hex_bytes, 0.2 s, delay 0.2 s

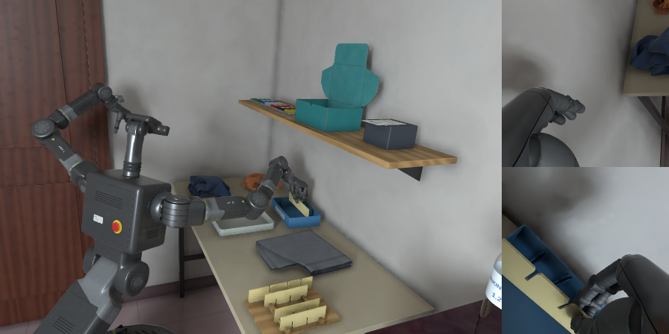R 271 682 1611, 12 98 -13, 93 -7 36, 0, tips 16 40 124, 24 55 126, 7 54 125, -10 43 56, -22 42 51. L -613 404 1762, 1 100 0, -51 0 -86, 96, tips 15 12 123, 21 -106 124, 4 -106 125, -13 -107 122, -28 -104 102. Base. Camera 1566, 2 31 95, 100 -5 0

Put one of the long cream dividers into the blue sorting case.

81C7F58C680C80F7FFFFF800800800800800800800800800800800800800800800800800800800800800000800800800800800800800800800800800800800800800800800800
